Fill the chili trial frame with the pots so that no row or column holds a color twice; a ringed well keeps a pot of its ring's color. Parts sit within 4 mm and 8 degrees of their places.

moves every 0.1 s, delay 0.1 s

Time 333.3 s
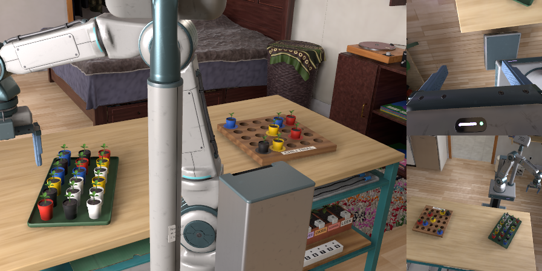C523 R399621478499600500588500547110e486547467

hold
B499500497
B496500490
B492500479
B488500467
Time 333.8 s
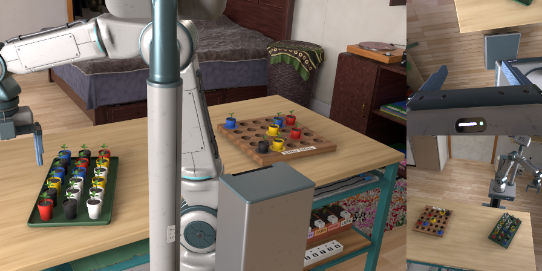C523 R400621479499600500589500545110e487547466

R501500501 B485501456
B481501447
B478501440
B475502434
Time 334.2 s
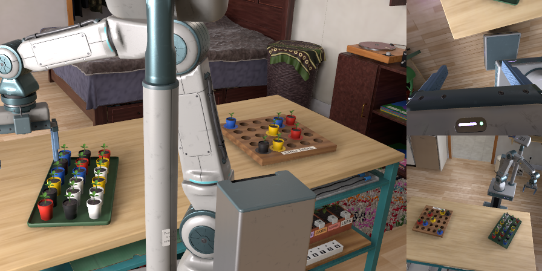C523 R407621487499600501594500534110e491547464

B473502426
B471502421
B470502419
R500499500 B469503416
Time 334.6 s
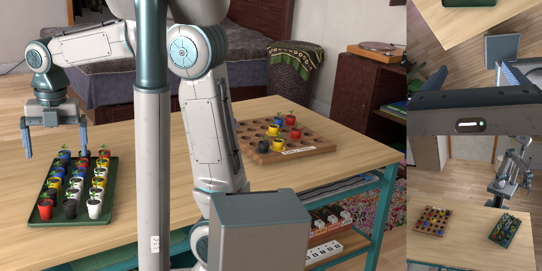C523 R424621499500600501599500511110e500547456

B469503415
R500500501 B469503416
B470503420
B471502423
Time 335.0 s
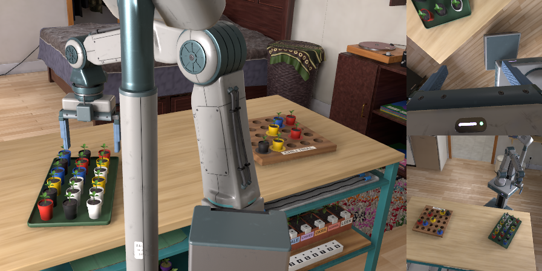C523 R440620507500600501599500489110e505547450

B473502428
B475502433
B478502439
R500500500 B481502449
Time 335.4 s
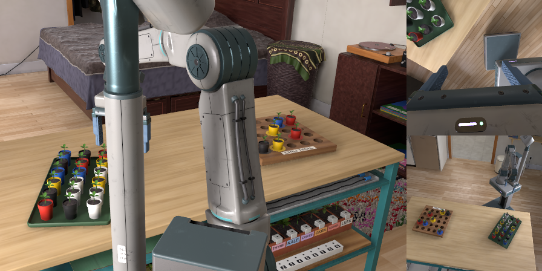C523 R459620510500600501594500467110e509547439

R500500499 B485501458
B488501468
B492501478
R500500500 B496501488
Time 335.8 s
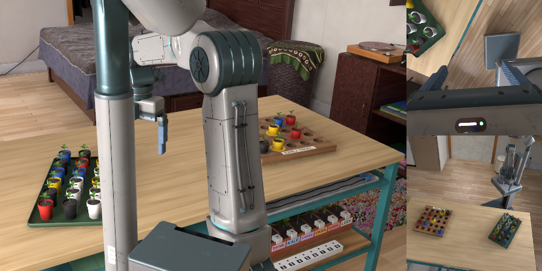C523 R467620510500600501591500458110e510547434

B501501492
R499500500 B506501487
B513500474
R500500501 B520500460
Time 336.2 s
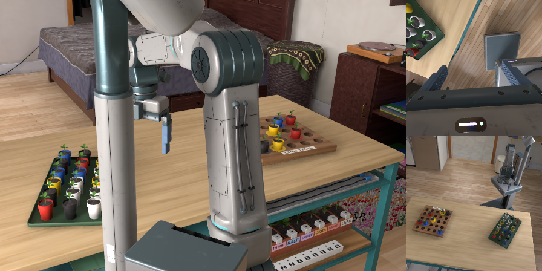C523 R471620513500600501589500455110e512547436

B526499447
R500500502 B532499437
B536498427
R500500502 B540497420
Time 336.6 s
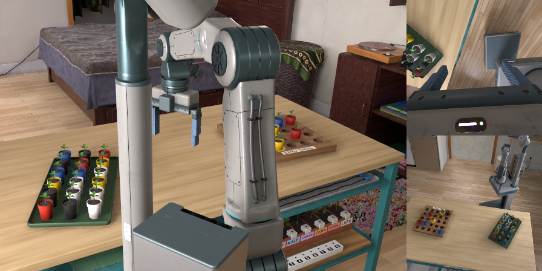C523 R494620529500600501582500442110e523547447

R501500502 B542497413
B544496412
B545496412
B545496413
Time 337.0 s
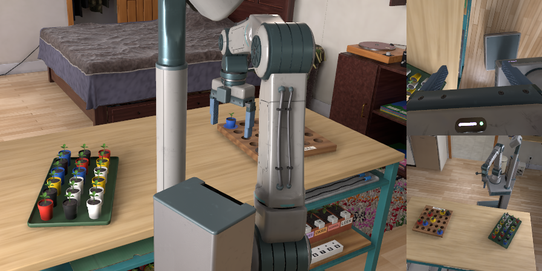C523 R528621544500600501568500427110e536547456

B544496418
B541496422
B537496430
B532497440
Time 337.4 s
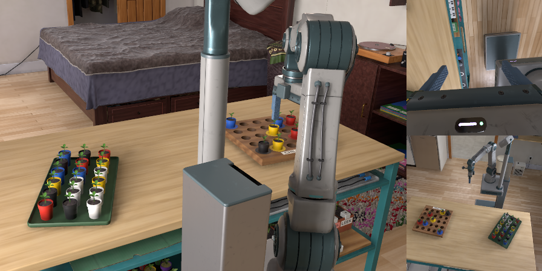C523 R573621552500600501547500412110e561547465

B527498452
R500500498 B521498464
B514498474
B507499487
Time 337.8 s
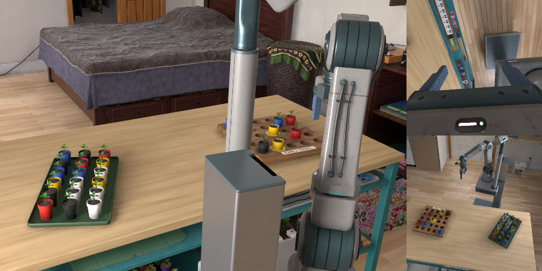C523 R594621552500600501537500407110e573547467

R501499498
hold
hold
hold
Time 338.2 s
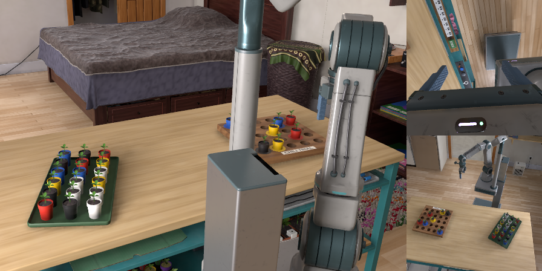C523 R594620552501600501536500407110e573547467

B500500500
B501500502
B502500506
B504500513
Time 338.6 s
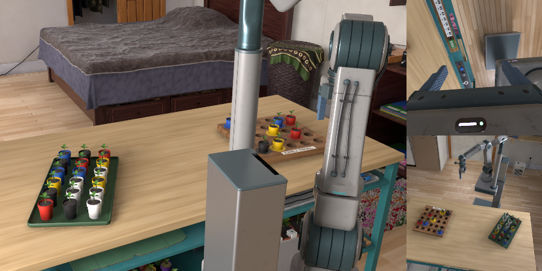C523 R594620552501600501537500407110e573547468

B507500521
R500500499 B510500529
B512500535
B514501542
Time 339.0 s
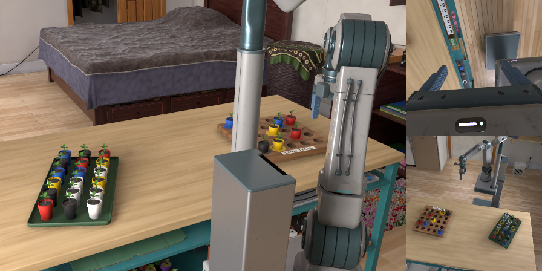C523 R590620556500600501543500410110e575547470

B516501548
B518501554
B520501558
B522501564
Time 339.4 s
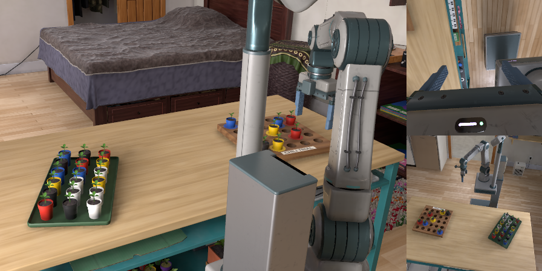C523 R580620563500600501556500417110e577547476

B523502570
R500500499 B525502575
B526502579
B528502581
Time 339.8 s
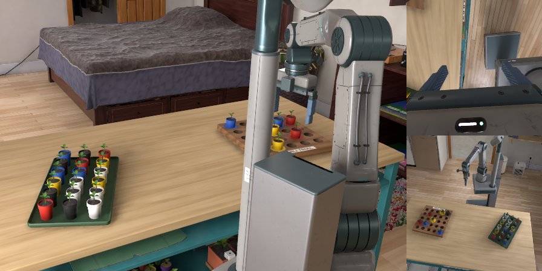C523 R564620570500600501571500430110e579547484

B529503585
B530503588
B530503589
B530503589
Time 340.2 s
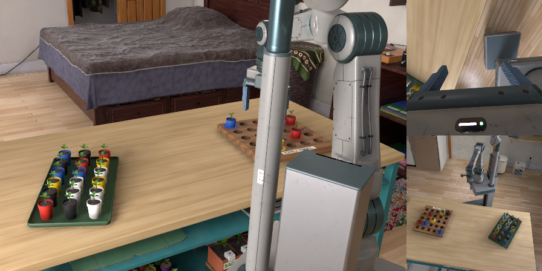C523 R543620574500600501586500449110e579547495

B531503590
B531503591
B531503590
B531503589
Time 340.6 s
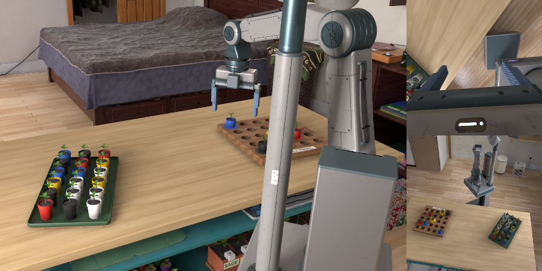C523 R521620573500600501596500473110e577547505

B531503587
B530503585
B529503583
B528503580
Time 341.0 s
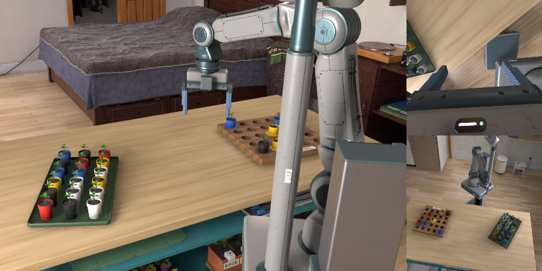C523 R501620567500600501600500498110e572547515

B527503577
B526503573
B524503568
B523502563
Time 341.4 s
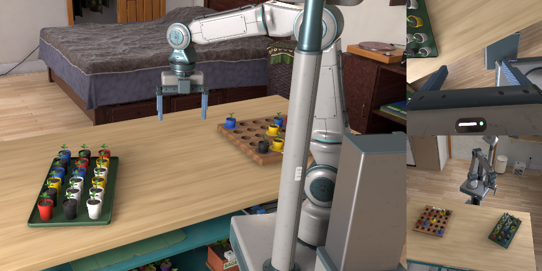C523 R485620557500600501598500520110e565547522

B521502558
R500500501 B519502555
B517502550
B515502544
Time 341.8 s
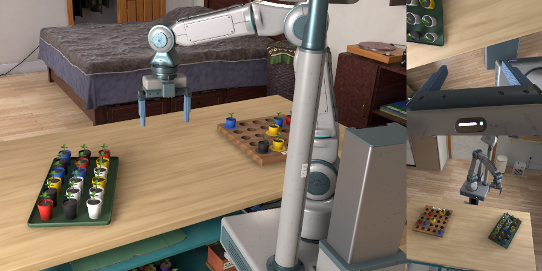C523 R475621549499600501594500535110e560547527

B513502537
B511502532
B508502525
B506501519
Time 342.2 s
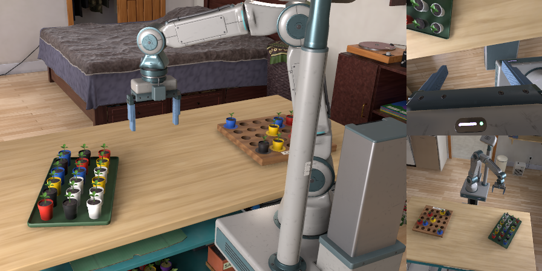C523 R470621543499600500590500544110e556547529

B504501512
R501500501
hold
hold
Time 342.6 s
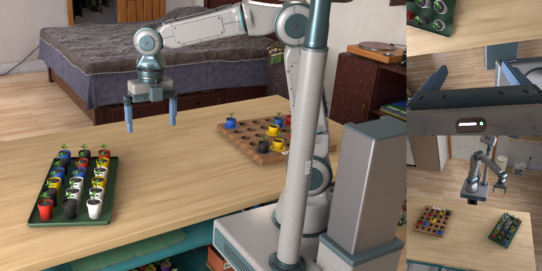C523 R469621542499600500589500545110e555547529

R500499500
hold
hold
hold
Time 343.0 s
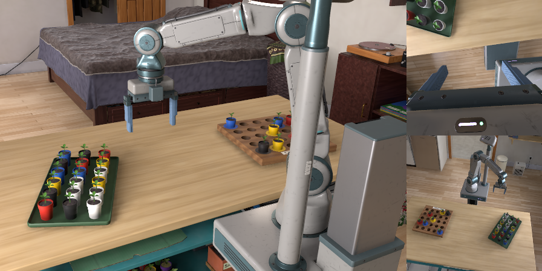C523 R469620542499600500589500546110e556547529

R491510511501498501460 B500500500
R482520522503496501460
R474529531504494501462
R471531534504493502500
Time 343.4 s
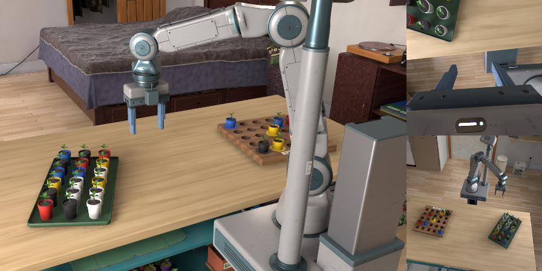C523 R462627549498600504587500550058e548549531

R471532536504493503500
R471532537504493503500
R471533537504493503500
R470533536504493504500
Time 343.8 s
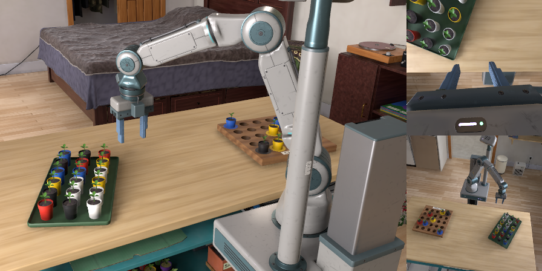C523 R450641563494599509581500559058e534554536

R470533536504493504500
R470532535504493504500
R470532536504493504500
R469532536504493504500
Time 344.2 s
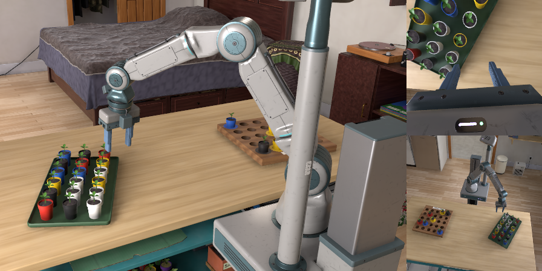C523 R439652576489599512576500565058e524560542

R469532536504493504500
R470532535504493504500
R475527530504494504500
R481521524503495503500
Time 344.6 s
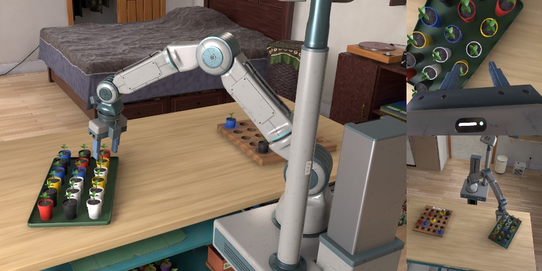C523 R425667591483597516568500573058e510574552

R489511513
hold
hold
hold
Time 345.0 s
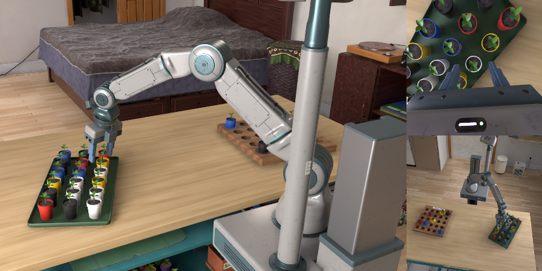C523 R422670594481597517566500575058e508577554

R500521499
R500540498
R500543498
R500529499
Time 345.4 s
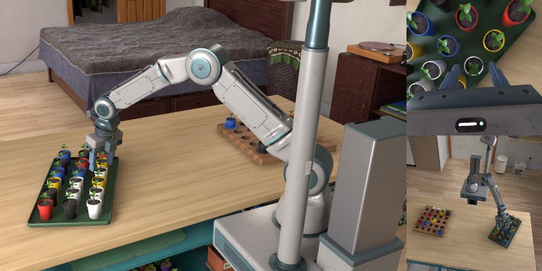C523 R422682594481597517566500575058e504581555

R501514500
hold
hold
R500500500500500500460
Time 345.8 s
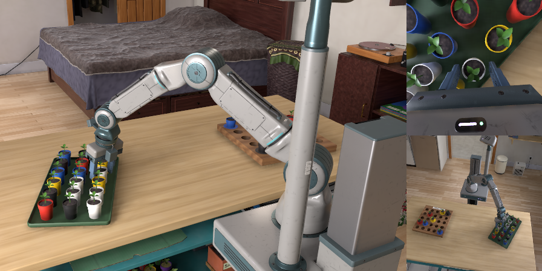C523 R422686594481597517566500575058e503583555

R500500500500500500460
R500500500500500500460
R501499500500500501490
R500500500500500501490
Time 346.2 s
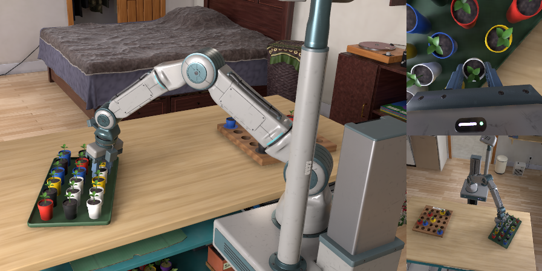C523 R422686594481597517566500575040e503583555

R500500500500500500490
R500500500
hold
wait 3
R505483503
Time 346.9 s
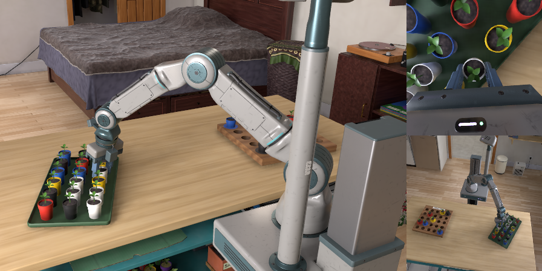C523 R422686594481597517566500575040e503583555

R512469507500502500500
R527466516500504500500
R541476523500505500500
R549485528500506500500
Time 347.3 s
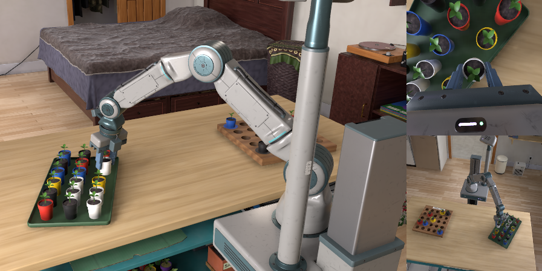C523 R430675598481597518569500573040e512574556

R551490529500507500500
R551494529500507499500
R551494530500506499500
R551494530500506500500
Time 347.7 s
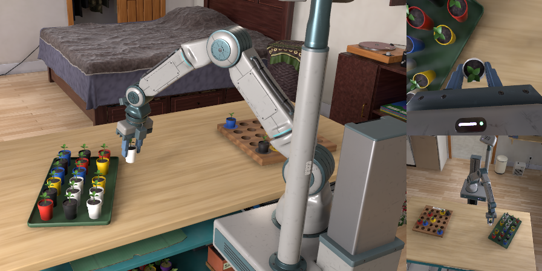C523 R450672611483597520575500566040e523566559

R551494530500507500500
R551495529500507500500
R551494529500507500500
R551494529500507500500
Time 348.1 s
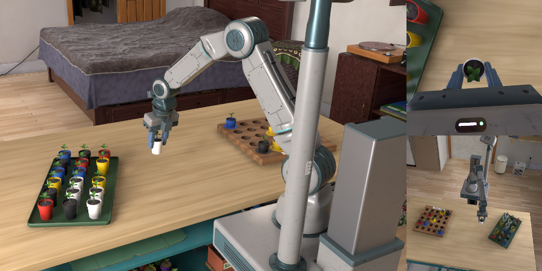C523 R471669624484596521581500558040e534561562

R551494530500507499500
R550495530500506499500
R551494530500506500500
R551494529500507500500
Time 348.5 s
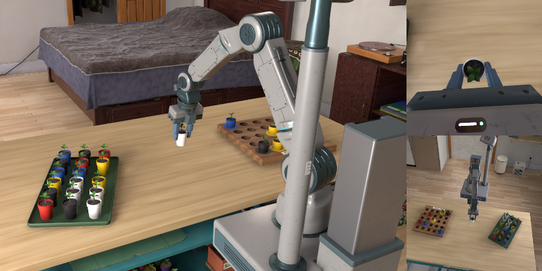C523 R489667635487597522586500551040e541559565

R551494529500507500500
R550495529500507500500
R551494530500507500500
R551494530500507500500
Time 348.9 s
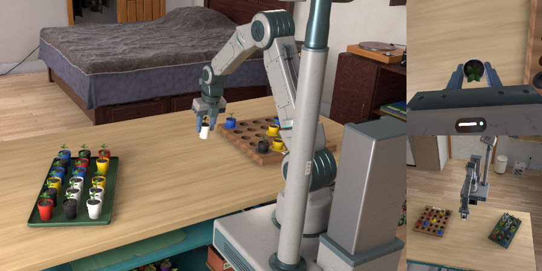C523 R510665648489597523590500543040e549558569

R550494530500506500500
R550495530500506500500
R551495530500507500500
R551495529500507500500
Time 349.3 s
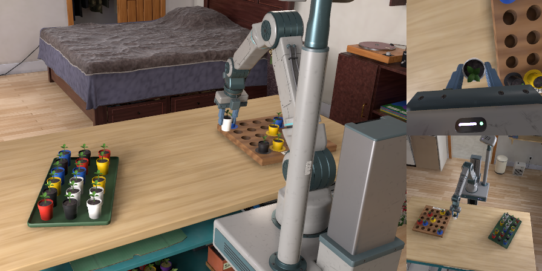C523 R530662661491597524594500534040e556560574

R551494530501507500500
R551494530501507499500
R551494530500507500500
R550495529500507500500
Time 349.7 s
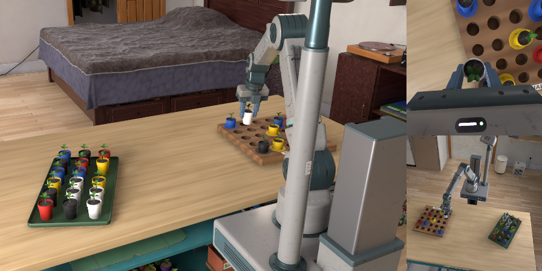C523 R554660675494597525597500524040e565564583

R551495529500506500500
R551494530500506500500
R551494530500507500500
R551495530501507500500
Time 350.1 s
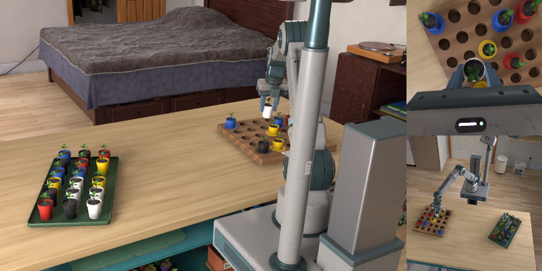C523 R575658688496597525599500515040e572571592

R551495529501507500500
R551497529501507500500
R551502529500507500500
R545516526500506500500
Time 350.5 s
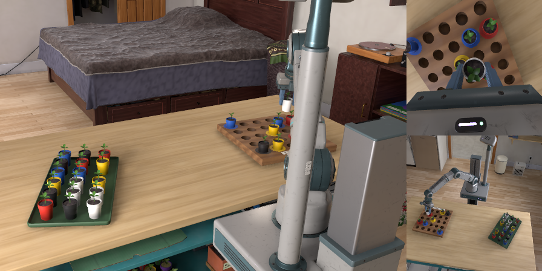C523 R595656701498597526600500505040e581583602

R537529522501505500500
R522537513
R508534505
R500521501500500499500
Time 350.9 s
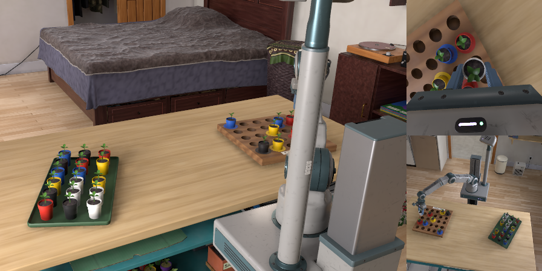C523 R608668708500597526600501499040e587595609

R499508500
hold
hold
R500511496
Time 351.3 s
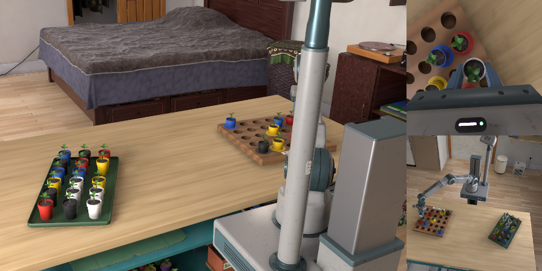C523 R608672709500597526600500499040e587596610

R500524494
R500531495
R500528498500500500512
R500518499
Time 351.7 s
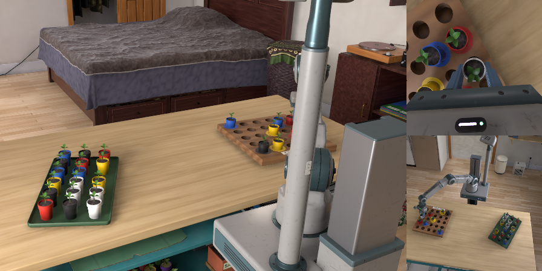C523 R608681707500597526600500499040e587597611

hold
hold
hold
hold
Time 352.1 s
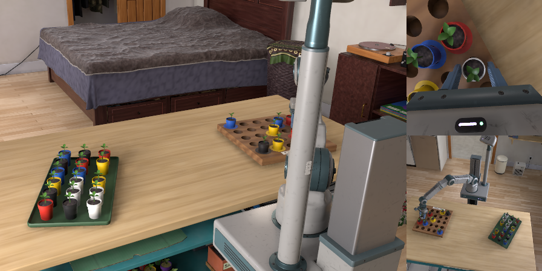C523 R608684707500597526600500499052e587598611

R500482500
R499464500
R494450498
R487451494500499500500
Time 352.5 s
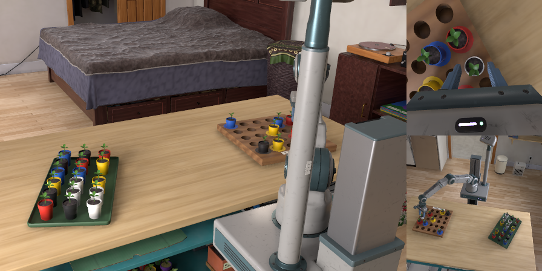C523 R607672706500597526600500499052e586593609

R473459487499497500500
R459473480498496500500
R450487476498495500500
R448496475498495500500
